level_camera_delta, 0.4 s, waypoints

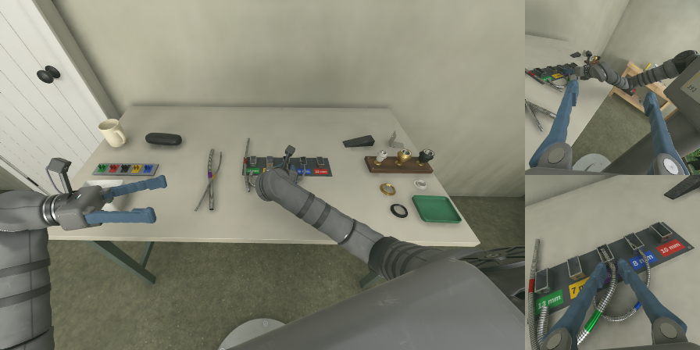R 94 599 556, 26 57 78, 95 0 -31, 22. L -236 386 273, 97 7 23, 24 -37 -90, 124. Camera 624, 0 75 66, 100 0 0

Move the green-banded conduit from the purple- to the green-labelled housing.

R500500500500500500478 L500500500
